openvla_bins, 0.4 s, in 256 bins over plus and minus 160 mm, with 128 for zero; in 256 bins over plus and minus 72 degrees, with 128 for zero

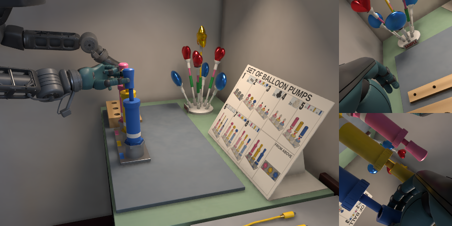R -125 -99 882, 99 1 -11, 10 -39 91, 21, tips 12 27 124, 26 61 125, 8 66 125, -10 43 56. L -224 -118 1305, 1 93 38, -90 17 -41, 61, tips 15 -9 125, 23 -84 126, 6 -85 126, -10 -40 66. Base. Camera 1285, -1 -92 -38

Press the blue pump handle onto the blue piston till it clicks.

128 125 127 128 128 128 18 129 128 128 128 128 128 128 128 128 128 128 128 128 128 128 128 128 128 161 128 128 128 128 128 128 128 128 128 128 128 128 128 128 128
